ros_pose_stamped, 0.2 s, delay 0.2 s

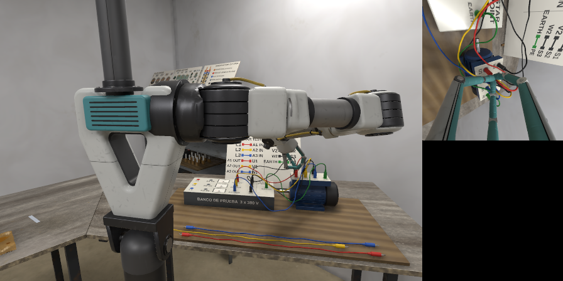R 664 -386 1098, 55 -28 -79, 65 -45 61, 0, tips 0 0 196, 3 4 201, -4 4 200. Base. Camera -462 -307 1461, 94 26 -21, 26 -97 -3
pose: {position: {x: 0.6636, y: -0.3861, z: 1.0981}, orientation: {x: 0.830, y: 0.452, z: 0.184, w: 0.270}}
gripper: {position: 0.0000}
thumb: {thumb_x: 0.0000, thumb_y: 0.0003, thumb_z: 0.1957}
index: {index_x: 0.0035, index_y: 0.0038, index_z: 0.2010}
middle: {middle_x: -0.0040, middle_y: 0.0036, middle_z: 0.2004}
base: {forward: 0.0000, left: 0.0000, turn_left: 0.000}

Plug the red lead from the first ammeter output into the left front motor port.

pose: {position: {x: 0.6647, y: -0.3884, z: 1.0991}, orientation: {x: 0.831, y: 0.452, z: 0.181, w: 0.268}}
thumb: {thumb_x: 0.0000, thumb_y: -0.0124, thumb_z: 0.1988}
index: {index_x: 0.0105, index_y: 0.0061, index_z: 0.1990}
middle: {middle_x: -0.0101, middle_y: 0.0059, middle_z: 0.1984}
base: {forward: 0.0002, left: 0.0001, turn_left: 0.000}
